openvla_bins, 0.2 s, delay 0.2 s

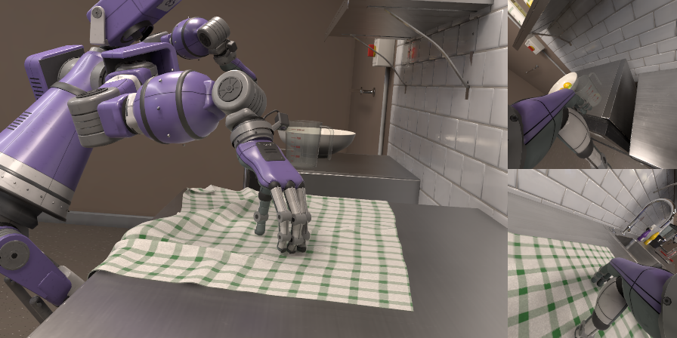R 36 96 855, -5 99 14, 52 14 -84, 83, tips 15 -3 124, 21 96 126, 4 96 125, -12 96 122. L -32 -183 1682, -6 99 15, -75 6 -66, 96, tips 15 12 123, 21 -106 124, 4 -106 125, -13 -107 122. Camera 1144, 6 -99 -15

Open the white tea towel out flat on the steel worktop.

133 129 124 127 125 127 221 128 128 128 128 128 128 128 128 128 128 128 128 128 128 128 128 128 128 255 128 128 128 128 128 128 128 128 128 128 128 128
